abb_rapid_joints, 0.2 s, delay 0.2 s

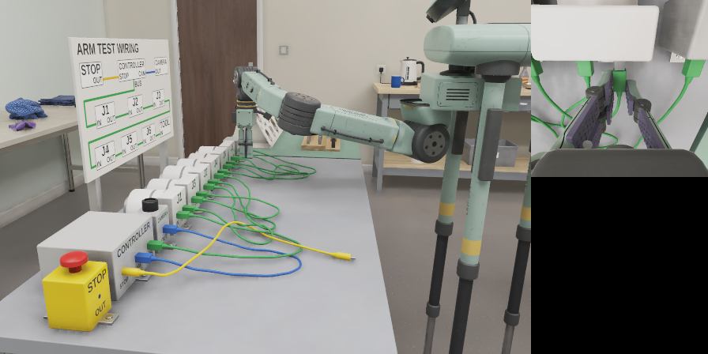R joints -27 102 80 87 -102 -100 -63, 749 -172 52, 1 0 -100, 0 -100 0, 15. Torso joints 577. Base. Camera 463 1280 398, 15 -95 -28, -99 -15 0
MoveAbsJ [-26.6,102.4,80.4,87.2,-101.7,-99.9,-62.6], vmax, fine, tool0;
g_MoveTo 14.9;
Set_torso [576.6];
Set_base [0.0,0.0,0.0];

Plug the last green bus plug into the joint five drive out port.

MoveAbsJ [-25.5,102.3,80.7,84.3,-101.0,-100.1,-60.8], vmax, fine, tool0;
g_MoveTo 0.1;
Set_base [0.1,0.0,0.0];
